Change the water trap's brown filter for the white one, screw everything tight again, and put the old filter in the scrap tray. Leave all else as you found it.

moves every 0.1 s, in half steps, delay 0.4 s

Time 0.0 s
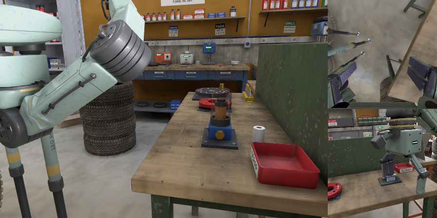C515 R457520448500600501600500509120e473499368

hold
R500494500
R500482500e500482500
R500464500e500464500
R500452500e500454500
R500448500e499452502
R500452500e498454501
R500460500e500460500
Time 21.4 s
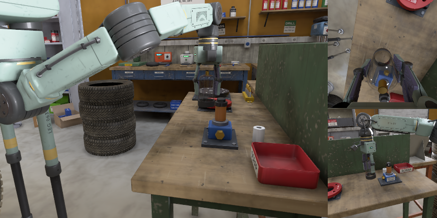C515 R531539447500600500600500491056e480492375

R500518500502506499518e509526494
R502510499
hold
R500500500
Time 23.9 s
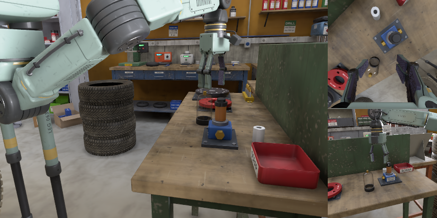C515 R534525425500600500412500452066e472486362

R502538485500566500500
R499532496500546500500
R499520498500528500477
R500508500500512500500
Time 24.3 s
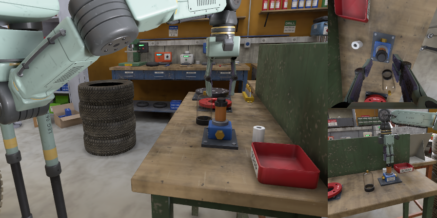C515 R536530412500600500402500520052e468486354

hold
hold
hold
hold
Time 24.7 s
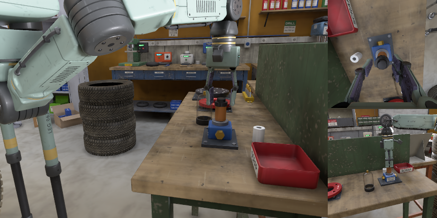C515 R536535412500600500410500543046e467486353

hold
R500500500500500500493
R500500500500500500504
hold
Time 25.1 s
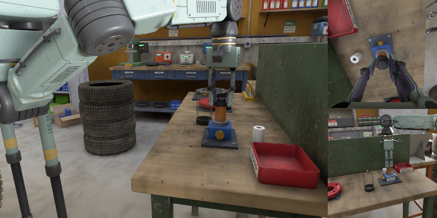C515 R536535412500600500410500543034e467486353

hold
hold
hold
R498500501500456500500
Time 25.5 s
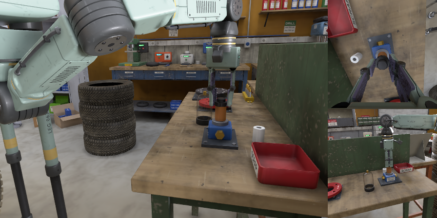C515 R536535412500600500410500543034e467486353

R498500501500410500500
R498500501500394500500
R500500500500390500500
R500500500500390500500
R500500500500390500500
R500500500500392500500
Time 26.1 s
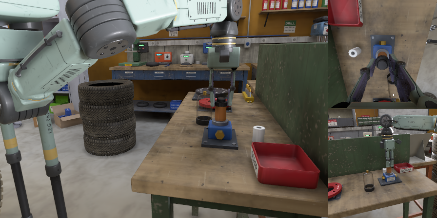C515 R536535412500600500400500502034e469489352

R500500500498394501500
R500500500498392501500
R500500500500388500500
R500500500500392500500e513526501
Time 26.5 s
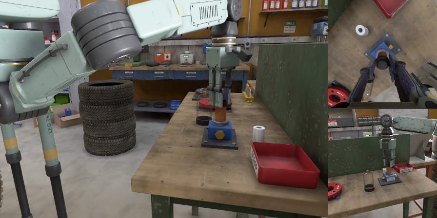C515 R536535412500600500431500428034e471494352

R501500502500390500500
R501500502500390500500e502502501
R501500502500390500500e496490501
R500500500500390500500
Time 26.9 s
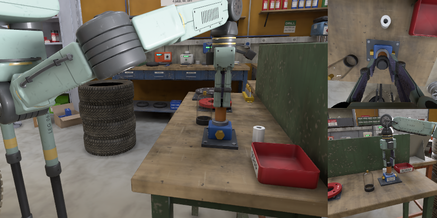C515 R536535412500600500505500400034e473499351

R500500500500392500500
R501500502500392500500e498494501
R501500502500392500500
R501500502500390500500
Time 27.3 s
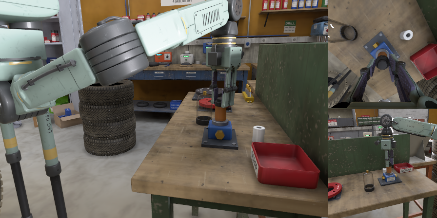C515 R536535412500600500576500435034e473500351

R501500502500390500500e500502500
R501500502500390500500e494486500
R501500502500392500500
R501500502500390500500
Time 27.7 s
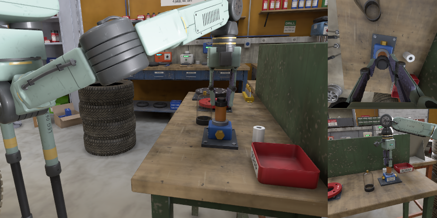C515 R536535411500600500599500510034e474500352

R499500502500390500500e500502500
R499500502500390500500e496492499
R499500502500390500500
R499500502500388500500
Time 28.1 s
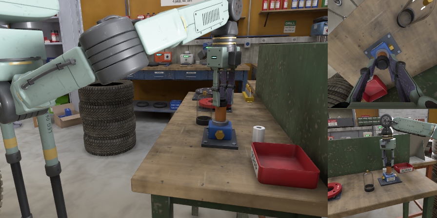C515 R536535411500600500561500580034e474500352

R499500502500398500512
R499500502500438500500
R501500502500488500500
R499500498500544500500
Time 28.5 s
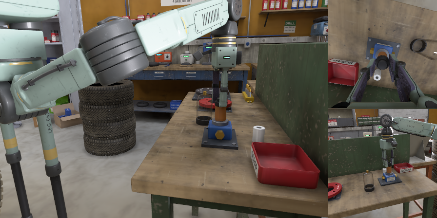C515 R536535412500600500484500599034e474501352

R499500498500588500500
R500500500500608500500
R500500500500614500500
R500500500500614500500
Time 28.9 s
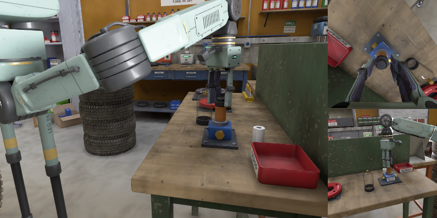C515 R536535412500600500454500589046e474501352

R500500500500614500500
R500498500500612500500
R500498500502612499500
R499500498500610500500
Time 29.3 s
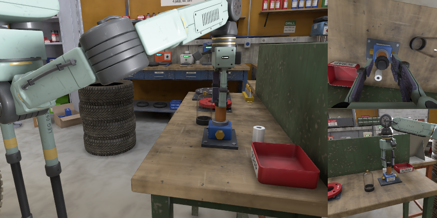C515 R536535412500600500531500595046e473498352

R500500500500610500500
R500500500500612500500
R500500500500612500500e494490500
R500500500500612500500
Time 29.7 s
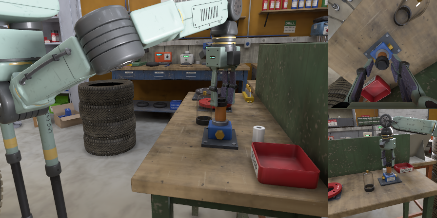C515 R536535412500600500591500541046e471493352

R500500500500610500500e498494501
R500500500499612498500e501506498
R500500500499612498500
R500500500500612500500e502506499
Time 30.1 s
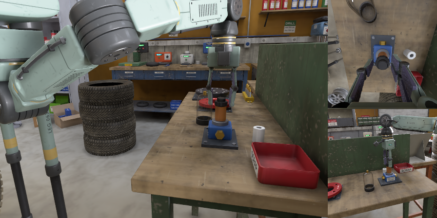C515 R535535412500600500592500461046e469490353

R500498500500612500500
R500502500500610500500e498496501
R500500500500610500500e501504498
R500500500500612500500
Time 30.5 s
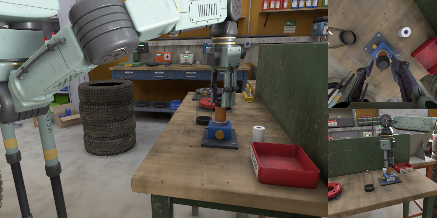C515 R536535412500600499532499405046e469490352

R502500499500604500483e498496501
R500500500500564500500
R500500500500514500500
R500500500500456500500
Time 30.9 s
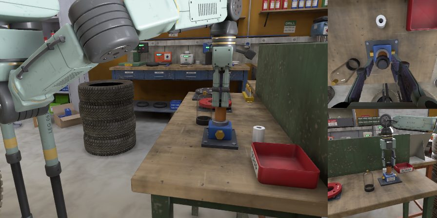C515 R535535412500600500452500412046e469489353

R500500500500410500500
R500500500500390500500
R500500500500386500494
R500500500500388500500
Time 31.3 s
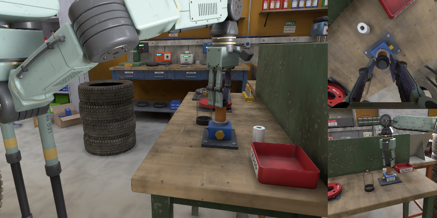C515 R536535412500600500426500432035e470490352

R500500500500388500500
R500500500500390500500
R500500500500390500500
R501500502500386500500e511526501
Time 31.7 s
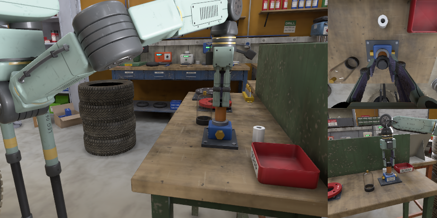C515 R535535412500600500497500400034e471495352

R501500502500388500500e504510501
R501500502500388500500e498496501
R501500502500388500500
R501500502501386502500
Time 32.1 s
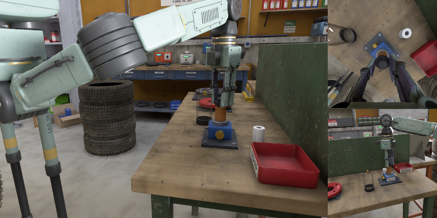C515 R535535411500600500572500430034e473499351

R501500502501390502500e499492502
R501500502501388502500
R501500502500390500500
R499500502500386500500e504506501
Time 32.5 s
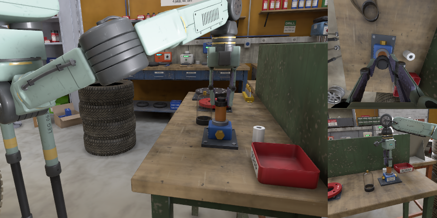C515 R536535411500600500600500506034e474501351

R499500502500388500500e496486501
R499500502501388502500
R499500502501390502500
R499500502500388500500
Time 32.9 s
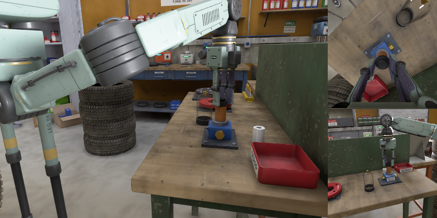C515 R536535411500600500563500578034e474500351

R499500502500394500512
R499500502500432500500
hold
hold
